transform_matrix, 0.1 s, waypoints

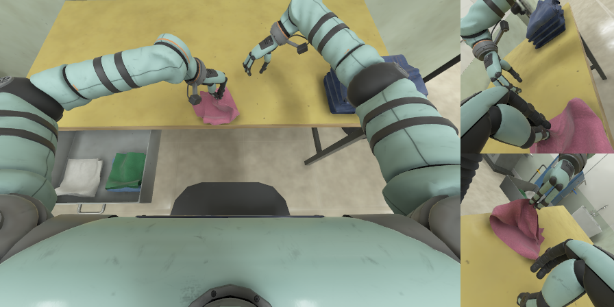R 592 -93 882, -1 6 -100, -21 98 6, 31, tips 12 17 104, 17 61 105, 3 61 105. L 471 38 900, 2 -2 -100, -58 81 -3, 0, tips 11 -34 104, 18 -41 105, 3 -41 106. Base. Head 0 63. Camera 128 0 1322, 32 0 -95, 0 -100 0
right matrix: -0.978 -0.209 -0.011 0.592 -0.210 0.976 0.056 -0.093 -0.002 0.057 -0.998 0.882; gripper: 0.031; thumb: 0.012 0.017 0.104; index: 0.017 0.061 0.105; middle: 0.003 0.061 0.105
left matrix: -0.812 -0.583 0.020 0.471 -0.583 0.812 -0.020 0.038 -0.004 -0.028 -1.000 0.900; gripper: 0.000; thumb: 0.011 -0.034 0.104; index: 0.018 -0.041 0.105; middle: 0.003 -0.041 0.106
base: 0.000 0.000 0.000
head: -0.001 1.100

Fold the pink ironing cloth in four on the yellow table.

right matrix: -0.971 -0.239 -0.014 0.592 -0.240 0.969 0.052 -0.080 0.001 0.054 -0.999 0.877; gripper: 0.032; thumb: 0.013 0.017 0.104
left matrix: -0.750 -0.661 0.020 0.464 -0.661 0.750 -0.024 0.052 0.000 -0.031 -1.000 0.899; thumb: 0.018 -0.067 0.085; index: 0.015 -0.018 0.092; middle: 0.004 -0.028 0.098
head: -0.002 1.099
